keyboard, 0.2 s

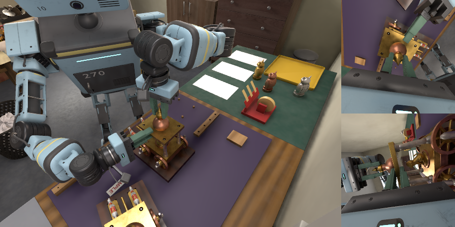R -86 466 384, 80 0 60, 0 100 0, 11. L -47 399 412, 0 100 0, -86 0 51, 25. Base. Camera 1399, -2 70 71, 100 3 0

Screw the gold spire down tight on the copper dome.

R> x11 L> x25
